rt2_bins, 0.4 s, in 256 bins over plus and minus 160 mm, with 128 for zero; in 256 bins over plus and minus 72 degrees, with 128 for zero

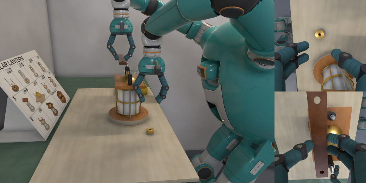R 512 -32 267, 0 -1 -100, -100 -1 0, 21, tips 0 -19 145, 12 18 146, -12 18 146. L 420 145 150, 0 0 -100, 100 1 0, 38, tips 0 28 145, 12 -27 147, -12 -27 146. Base. Camera 549 830 403, -11 -94 -31, -99 11 1

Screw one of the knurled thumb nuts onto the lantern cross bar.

0 110 147 128 128 128 127 243 128 128 128 128 128 128 128 128 128 127 129 65 128 128 128 179 128 128 128 128 128 128 128 128 128 128 128 128
